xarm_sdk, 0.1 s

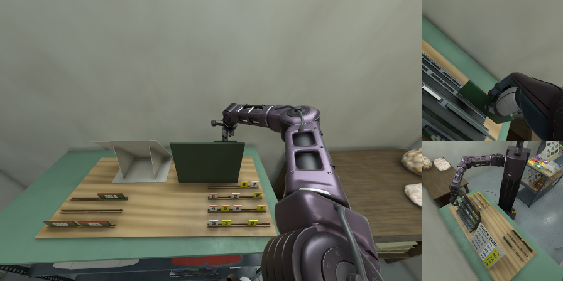R 537 -454 214, -20 14 -97, 78 -57 -25, 0, tips 13 32 104, 20 45 105, 5 45 105, -8 36 47, -18 35 43. Base. Camera 120 -55 683, 63 -46 -63, -59 -81 0
arm.set_servo_cartesian([536.8, -454.0, 214.5, -165.8, 0.2, 53.8])
arm.set_gripper_position(0)
arm.move_thumb(12.7, 32.5, 104.1)
arm.move_index(19.5, 44.8, 105.2)
arm.move_middle(4.7, 44.9, 105.0)
arm.move_ring(-8.1, 35.7, 47.3)
arm.move_little(-18.1, 35.0, 42.8)
base.move(0.0, 0.0, 0.0)

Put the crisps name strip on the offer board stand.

arm.set_servo_cartesian([529.6, -451.5, 166.0, -165.1, 0.3, 53.1])
arm.move_thumb(13.0, 42.6, 100.2)
arm.move_index(18.2, 38.9, 102.8)
arm.move_middle(4.6, 40.9, 103.2)
arm.move_ring(-8.2, 35.0, 47.9)
arm.move_little(-17.8, 35.0, 42.8)
